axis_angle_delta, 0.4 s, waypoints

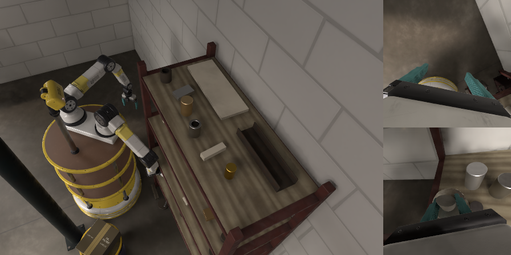R 221 -523 86, 62 -35 -71, -49 -87 0, 45. L 590 -3 301, 0 0 -100, 0 -100 0, 110. Camera -873 -1013 2265, 58 17 -80, 33 -94 4

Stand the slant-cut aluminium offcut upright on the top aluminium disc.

right position: 0.1 0.0 -0.3; gripper: 3.9
left position: 0.0 0.0 0.0; rotation: -0.77 -0.63 0.11 0.1
